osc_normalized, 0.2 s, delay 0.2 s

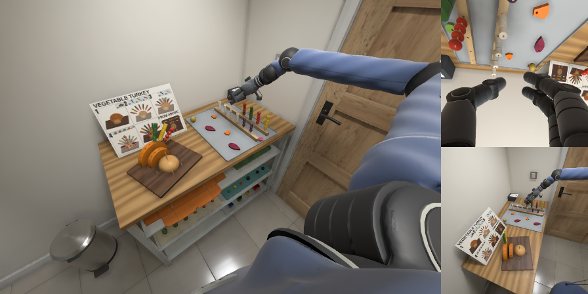R 842 -572 207, 64 32 -70, -36 93 10, 30, tips 0 -27 177, 15 25 178, -15 25 178. Base. Camera 125 -52 663, 62 -37 -69, -51 -86 0

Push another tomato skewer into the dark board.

[0.006, -0.243, -0.115, -0.039, -0.025, -0.018, 0.61, 0.000, 0.000, 0.000, 0.000, 0.000, 0.000, 0.000, 0.000, 0.000, 0.000, 0.000, 0.000]
